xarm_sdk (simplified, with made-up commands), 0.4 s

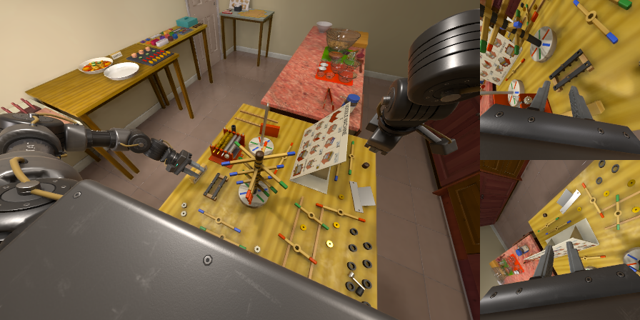R 547 -223 420, 41 -29 -86, -81 32 -49, 26. L 414 357 114, 17 -72 -67, -49 53 -69, 38. Base. Head 22 54. Camera 118 28 760, 55 22 -81, 37 -93 0
right.set_servo_cartesian([547.0, -222.7, 419.7, -150.2, -5.8, -114.8])
right.set_gripper_position(199)
left.set_servo_cartesian([414.0, 356.9, 114.3, -134.3, -15.1, -152.6])
left.set_gripper_position(295)
base.move(0.0, 0.0, 0.0)
head.move(22.0, 54.0)

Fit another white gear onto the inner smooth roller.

right.set_servo_cartesian([547.1, -222.8, 419.7, -150.2, -5.8, -114.8])
left.set_servo_cartesian([335.5, 387.1, 113.6, -156.3, -37.0, -144.6])
base.move(0.1, 0.0, 0.0)
head.move(21.9, 54.0)
